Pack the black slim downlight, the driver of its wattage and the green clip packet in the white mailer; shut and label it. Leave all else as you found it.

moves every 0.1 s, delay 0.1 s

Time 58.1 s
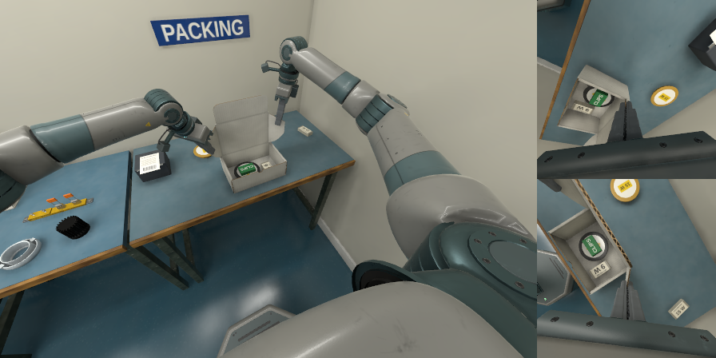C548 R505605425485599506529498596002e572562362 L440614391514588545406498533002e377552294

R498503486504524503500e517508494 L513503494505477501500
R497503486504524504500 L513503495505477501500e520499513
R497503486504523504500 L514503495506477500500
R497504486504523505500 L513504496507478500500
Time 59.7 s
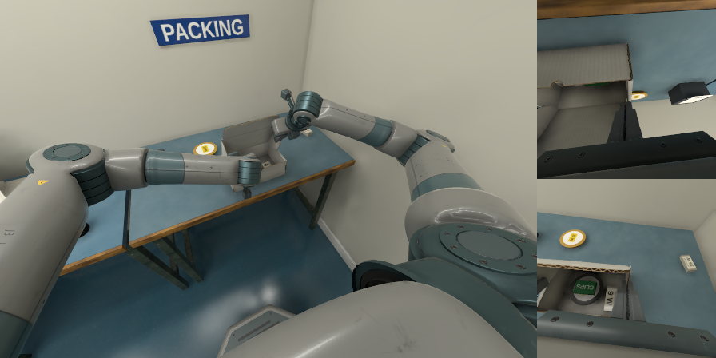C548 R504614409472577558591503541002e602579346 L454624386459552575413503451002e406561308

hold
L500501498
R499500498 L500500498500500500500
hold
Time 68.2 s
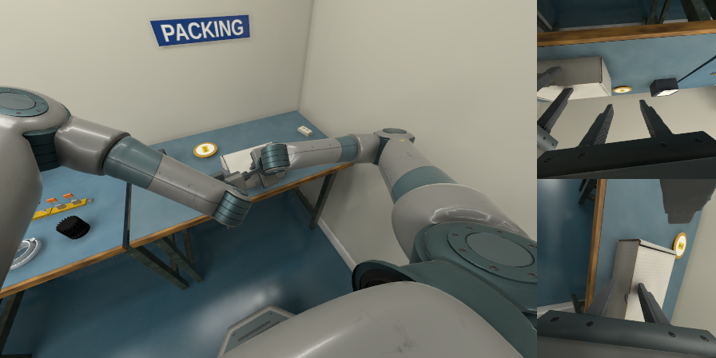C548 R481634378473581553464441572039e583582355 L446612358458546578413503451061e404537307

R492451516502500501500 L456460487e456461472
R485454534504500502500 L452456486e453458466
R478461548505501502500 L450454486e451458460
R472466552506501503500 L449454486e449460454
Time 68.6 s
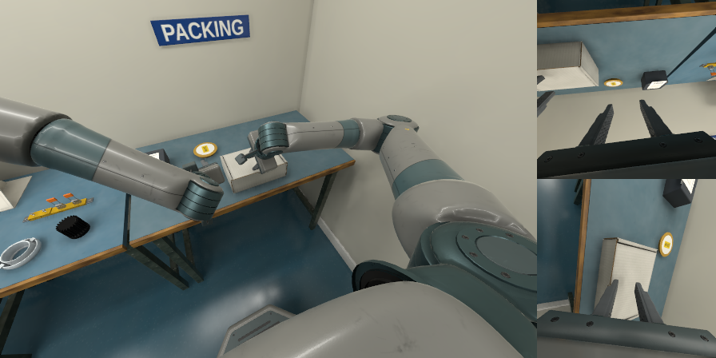C548 R479620385473579554464439571039e582573358 L432599355458545579413503451061e391525299

R460472542506501503500 L449454486e450462449
R447479528506500503500 L449454485e452464445
R437486513508500503500 L449453485e454467440
R432492501509501503500 L449453485e456470436
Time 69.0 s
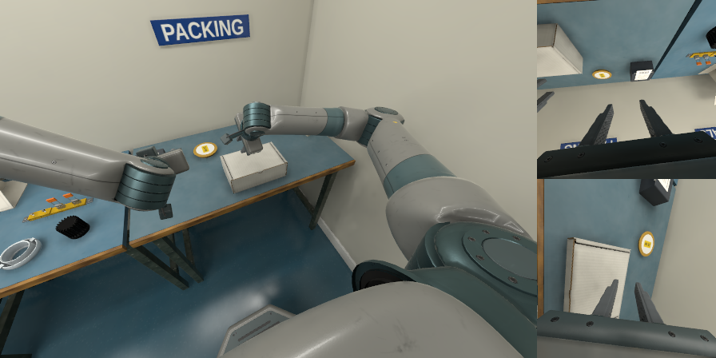C548 R465611398471575559467434567039e572569361 L415585350458546578413503451061e375512283

R431497493509501504500 L449454485e458475433
R430499488509501504500 L449453485e461479430
R432501485508500504500 L449453485e464483429
R432502483507500504500 L450453485e468488429
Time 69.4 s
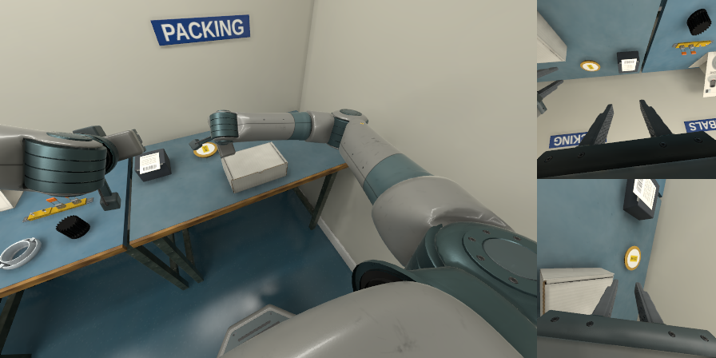C548 R443611397469568566470427561039e551572364 L399569346458546578413503451061e361502261

R433502482507500504500 L450453486e472492430
R433504481507500504500 L451454486e476497432
R434505481508500504500 L452455486e480500437
R434505481508501504500 L456458487e484502444
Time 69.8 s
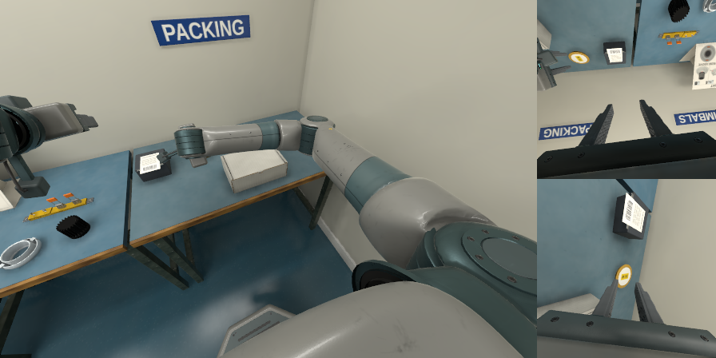C548 R421612392466562571473421555039e529576362 L382555342458546578413503451061e352498237

R435507480507501503500 L464465489e489503457
R436509480506500503500 L474474492
R439514479506500503500 L486484496
R442520478505500503500 L495492498
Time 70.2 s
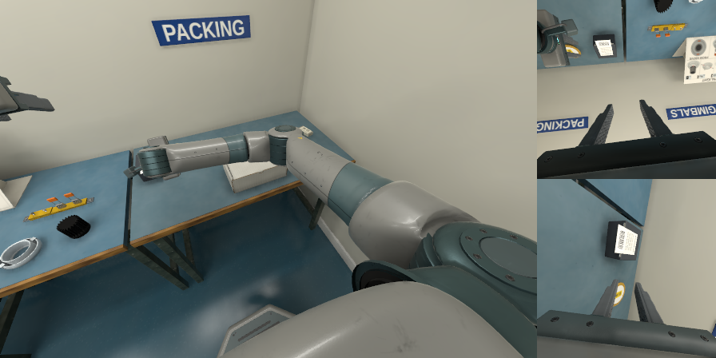C547 R399615386465555576476416549039e508579355 L370544339458546578413503451061e347499221

R446524478505500503500
R452526479505500503500
R462522482e463513469
R474516487503500502500e474508477
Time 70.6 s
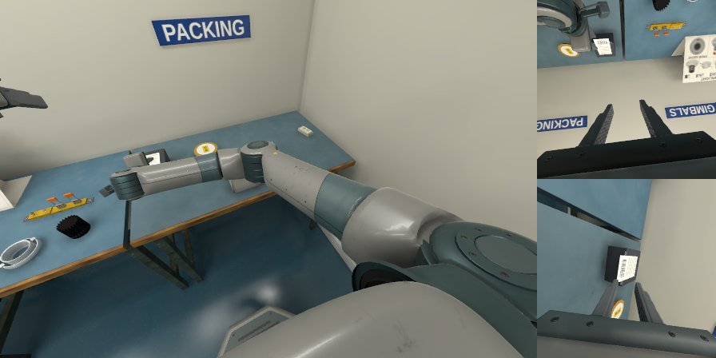C548 R381623379464549579479413545039e491584343 L369543338458546578413503451061e347499219

R486508493
hold
hold
hold
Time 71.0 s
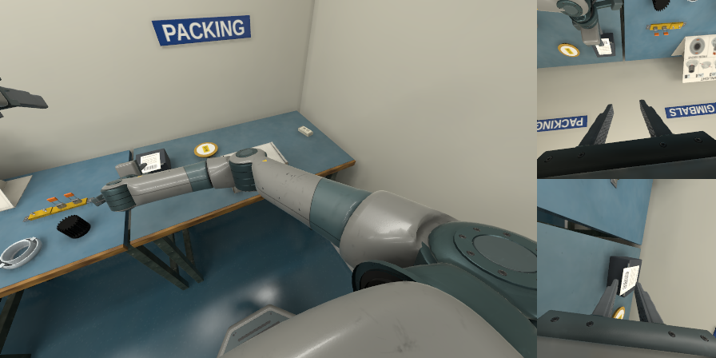C547 R376626376464547580480412543039e484586338 L370543339458546578413503451061e347499219

R501499499
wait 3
R503499501 L503498500
hold
hold
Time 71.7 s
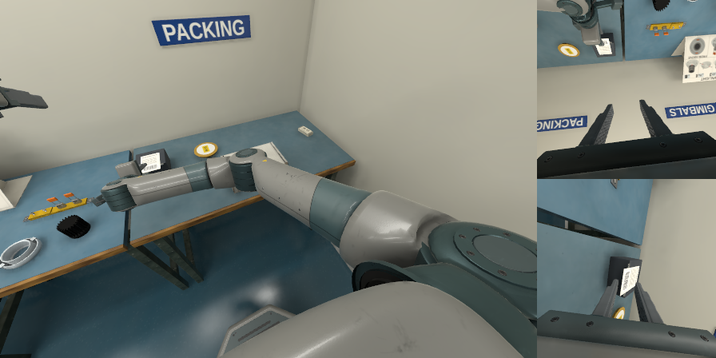C547 R376627376463547580480412543039e484586337 L370543339458546578413503451061e347499219

R502499501
L502499500
hold
hold
R501501505501500500500
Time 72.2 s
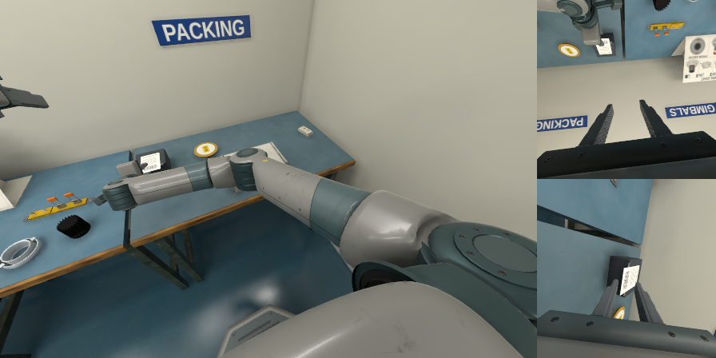C547 R376627377463547580480412543039e484586338 L370543339458546578413503451061e347499220

R500503511
R498506516
R496507517
R495508517
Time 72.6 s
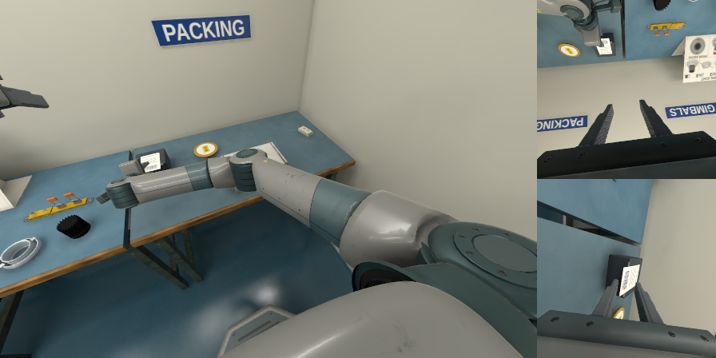C547 R375628381464547580480412542039e484586337 L370543339458546578413503451061e347499220

R495507515
R497504510
R499501504500500501462
hold
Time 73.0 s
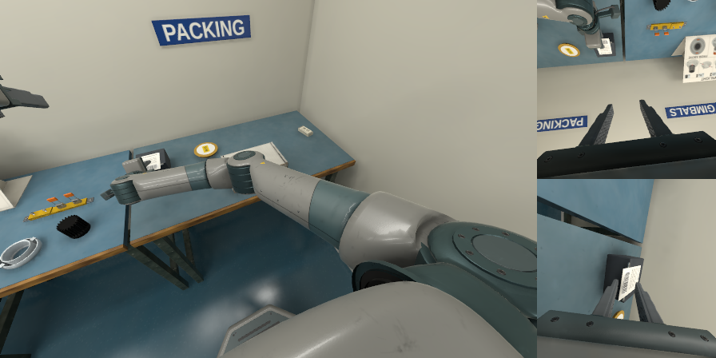C547 R374631385464547580480412542039e483587336 L370543339458546578413503451061e347499220

hold
hold
hold
hold
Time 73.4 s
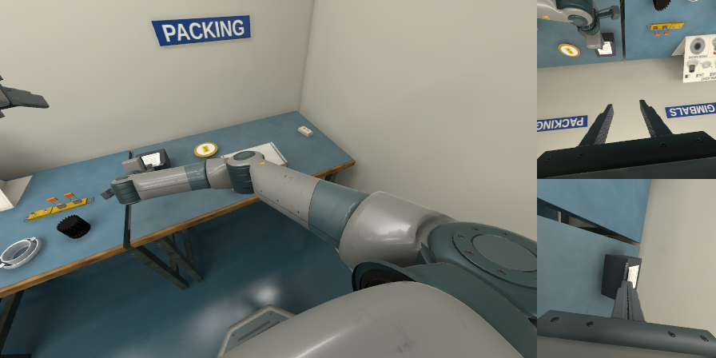C547 R373630386463545581481411541000e482587336 L370543339458546578413503451061e347499220

hold
hold
R503494496
R505485493
R509471491
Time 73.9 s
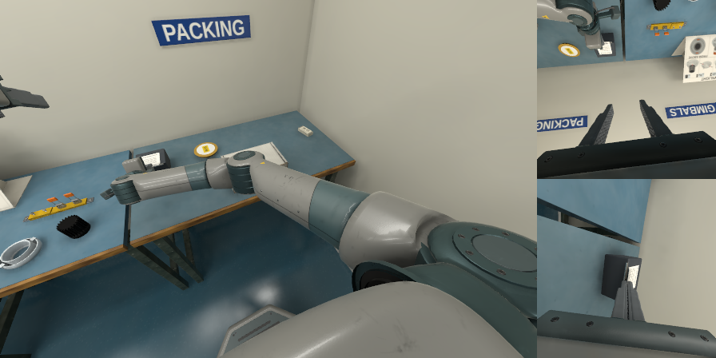C548 R373630385463546581481411542000e483587336 L370543339458546578413503451061e347499219

R516462491e511482516
R531464495e525483525
R547471501
R559478505500499500500
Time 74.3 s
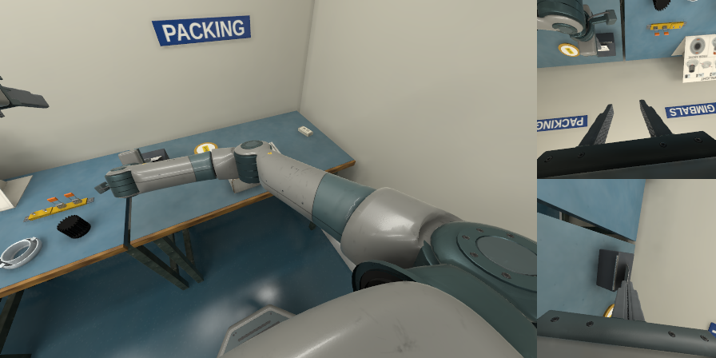C547 R380619383463546580481411542000e487582341 L370543339458545578413503451061e347499220

R566481508
R570484508
R571488508e564497528
R572492508e564497524
